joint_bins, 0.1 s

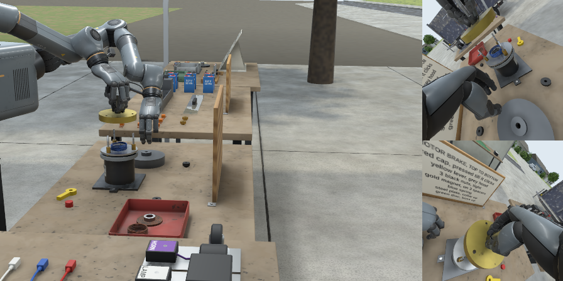R joints 127 50 -107 117 83 -69 108, 554 2 242, 1 1 -100, 97 -25 1, 8, tips 17 33 123, 25 59 125, 6 57 124, -13 42 57. L joints 94 81 -99 116 113 -35 -21, 554 163 109, 0 0 -100, -47 89 0, 33, tips 17 -22 123, 26 -72 124, 6 -71 125, -13 -40 67. Torso joints 542. Base. Camera 1490 -1343 591, -40 87 -27, 91 42 1

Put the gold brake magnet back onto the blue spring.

127 129 127 130 123 130 129 0 128 128 128 128 128 128 128 128 128 128 129 127 128 128 128 128 128 128 128 88 128 128 128 128 128 128 128 128 128 128 128 128 128 128 128 128
